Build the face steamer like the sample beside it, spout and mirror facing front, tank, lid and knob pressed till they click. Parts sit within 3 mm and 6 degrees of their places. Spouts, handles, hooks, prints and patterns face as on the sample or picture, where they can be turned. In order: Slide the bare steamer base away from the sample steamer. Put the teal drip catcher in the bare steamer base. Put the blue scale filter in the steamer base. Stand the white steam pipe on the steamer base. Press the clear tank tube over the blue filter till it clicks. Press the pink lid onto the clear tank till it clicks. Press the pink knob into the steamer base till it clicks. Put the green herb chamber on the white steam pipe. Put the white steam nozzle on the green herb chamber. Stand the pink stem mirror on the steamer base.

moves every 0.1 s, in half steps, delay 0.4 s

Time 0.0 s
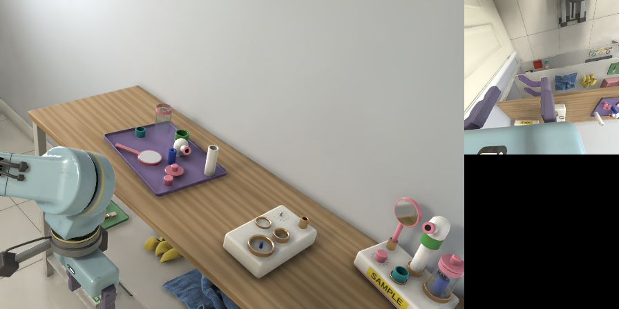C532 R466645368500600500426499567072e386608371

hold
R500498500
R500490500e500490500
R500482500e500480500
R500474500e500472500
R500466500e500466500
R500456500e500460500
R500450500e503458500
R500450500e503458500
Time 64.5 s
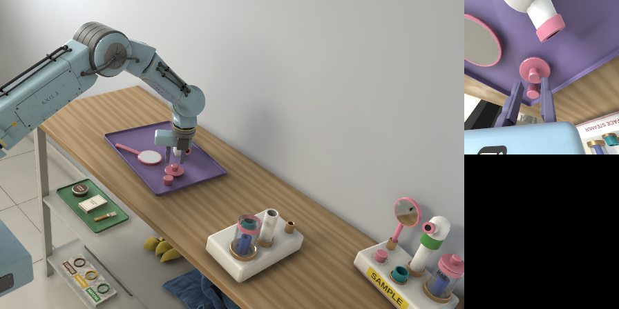C532 R490693532499600501599501513030e445595483

R501538499499500501500e514524503
R497534500
R497520500
R496510501
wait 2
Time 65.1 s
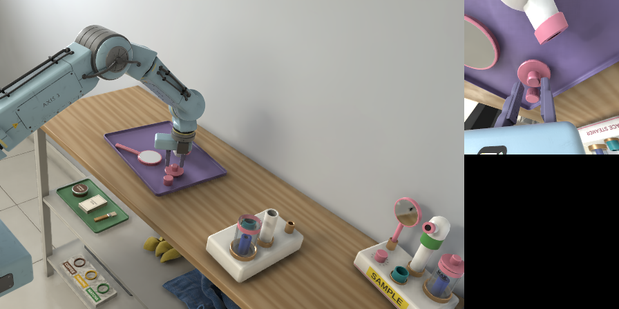C532 R490697532499600500599501513030e447597483

R500500500500500500482
hold
hold
hold
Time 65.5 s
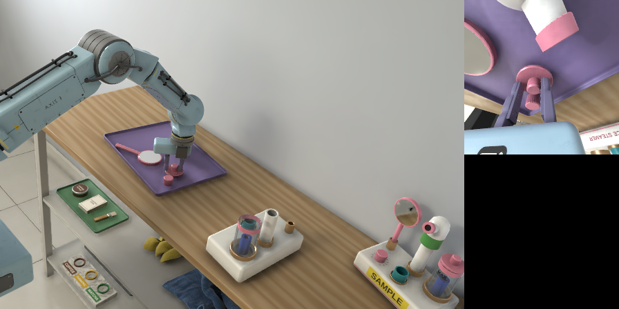C532 R490700532499600500599501513030e447599484

hold
hold
R503486494
R507462485
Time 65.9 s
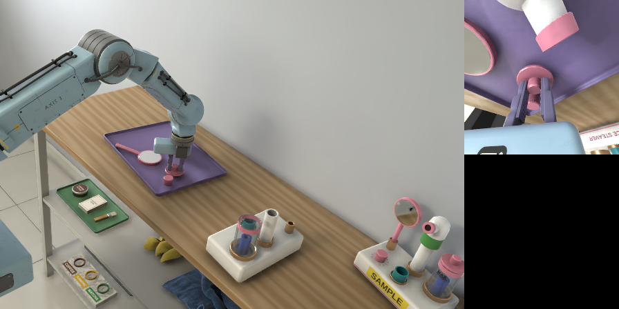C532 R490700532499600500599501513020e447599484

R521446464
R537440440
R547444422
R550450414
R552456412
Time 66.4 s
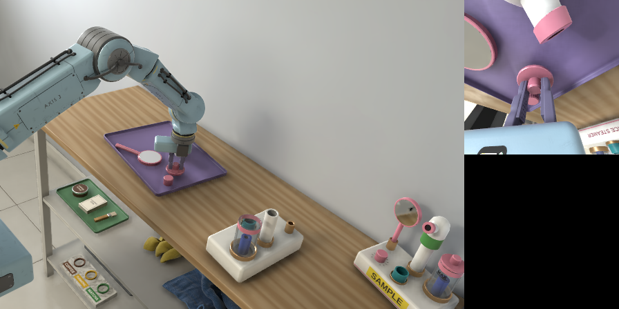C532 R491695530499600500599501513020e447593480

R553460414
R553462411e526474440
R555462409e524476438
R553462411e521480444
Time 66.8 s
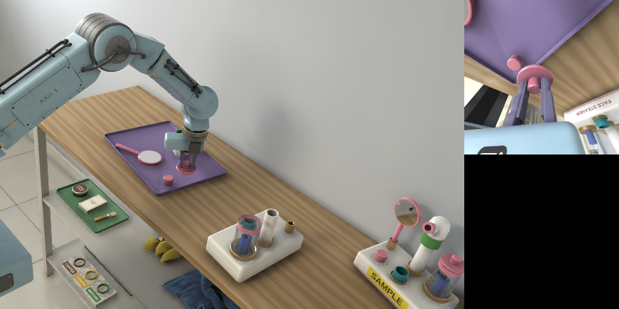C532 R500684515499600500599501513020e450585471

R550464414e518484447
R553462411
R553462411
R553464411
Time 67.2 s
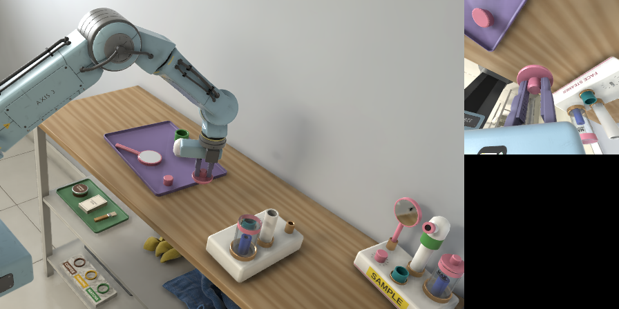C532 R514674493499600501599501514020e456578455

R554464412
R555468409
R555474409
R546488423
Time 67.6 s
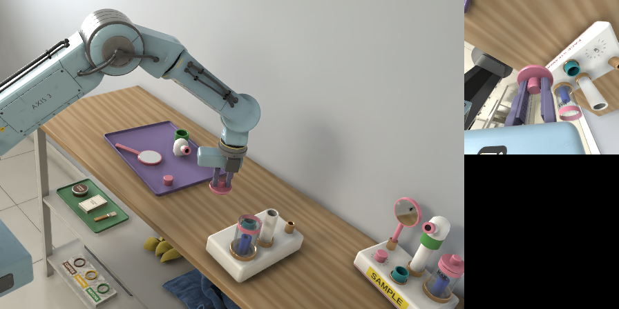C532 R524667475499600501599501514020e459576446

R532504444
R518514469
R507514487
R501510499
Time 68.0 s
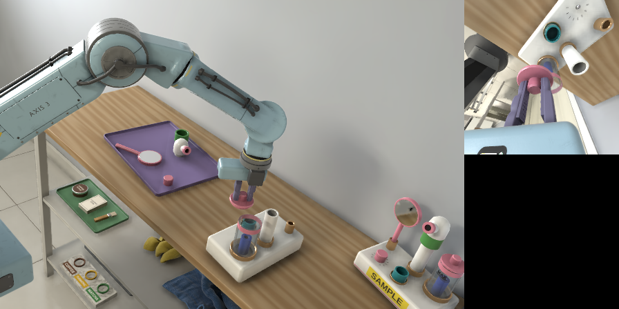C532 R536660456499600501599501514020e464577436

hold
hold
hold
hold
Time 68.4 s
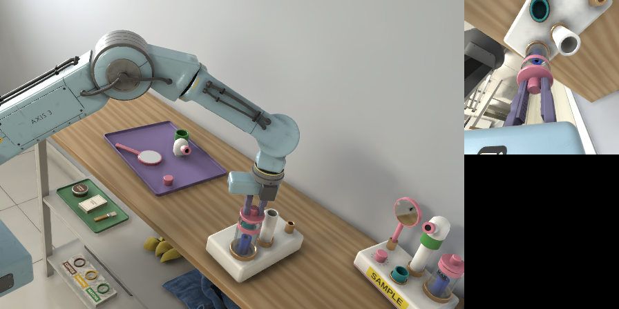C532 R541662447499600501599501513020e467580432

hold
R500502500
R499506501
R499510501
R500510503
R501508501
R500508500
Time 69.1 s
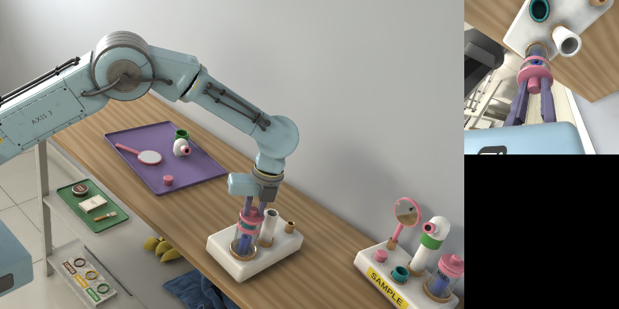C532 R541663448499600501599501513020e467580432

R500508500
R500508500
R500508500
R500510500
